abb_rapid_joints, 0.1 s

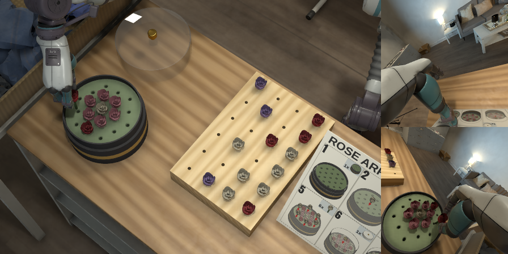R joints 6 92 43 61 111 -75 -44, 615 -874 168, 1 0 -100, 97 26 1, 15, tips 22 32 153, 24 80 155, 9 55 79. L joints 116 8 -42 89 36 -115 47, 831 -53 295, 0 0 -100, -100 0 0, 119, tips 21 13 152, 30 -130 154, 6 -130 154. Torso joints 282. Camera 1224 -335 1441, -43 -16 -89, -30 95 -3
T_ROB_R: MoveAbsJ [6.1,92.4,43.5,60.9,110.5,-75.0,-43.8], vmax, fine, tool0;
T_ROB_R: g_MoveTo 15.0;
T_ROB_R: Set_thumb [21.5,32.5,152.9];
T_ROB_R: Set_index [23.6,80.4,154.5];
T_ROB_R: Set_middle [8.9,55.3,78.9];
T_ROB_L: MoveAbsJ [115.7,7.9,-42.0,88.9,35.7,-115.0,46.7], vmax, fine, tool0;
T_ROB_L: g_MoveTo 119.0;
T_ROB_L: Set_thumb [21.4,13.5,151.9];
T_ROB_L: Set_index [29.9,-129.6,153.6];
T_ROB_L: Set_middle [5.8,-130.1,154.5];
Set_torso [282.3];

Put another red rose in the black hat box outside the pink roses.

T_ROB_R: MoveAbsJ [5.1,91.1,42.1,61.9,111.0,-72.6,-44.6], vmax, fine, tool0;
T_ROB_R: g_MoveTo 0.0;
T_ROB_R: Set_thumb [22.5,42.4,150.9];
T_ROB_R: Set_index [25.0,70.5,152.1];
T_ROB_R: Set_middle [8.9,55.4,78.9];
